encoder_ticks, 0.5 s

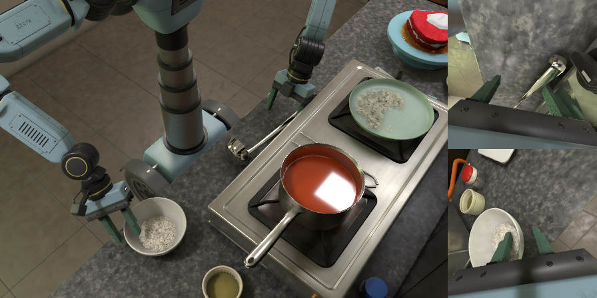R joints 49 96 -86 109 -142 24 -84, 386 -546 49, 63 -11 -77, -57 -74 -36, 42. L joints 96 19 -130 93 -68 32 -33, 437 23 26, -2 -40 -92, 100 -3 -1, 87. Torso joints 283. Camera 826 -694 939, -39 44 -81, 76 65 -1
2608,3144,1072,3292,428,2318,1088,42,3144,2259,574,3106,1272,2407,1667,87,283

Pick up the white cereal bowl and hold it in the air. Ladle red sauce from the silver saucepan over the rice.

2608,3144,1072,3292,425,2318,1091,2,3132,2254,572,3094,1272,2401,1661,47,283
